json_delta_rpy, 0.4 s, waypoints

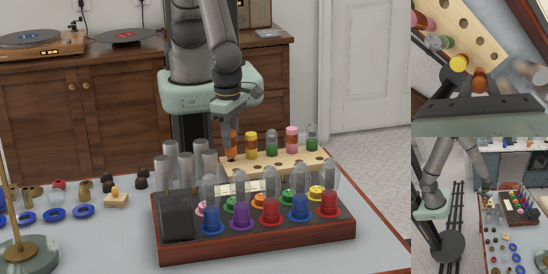R 435 42 82, 0 0 -100, 78 -63 0, 30. Base. Camera 1767 -186 675, -91 11 -39, 15 99 -7

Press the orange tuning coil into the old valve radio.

{"arm": {"position": {"x": 58.1, "y": 3.6, "z": 53.4}, "grip": 0.00}, "base": {"forward": 0.0, "left": 0.2, "turn_left": 0.0}}
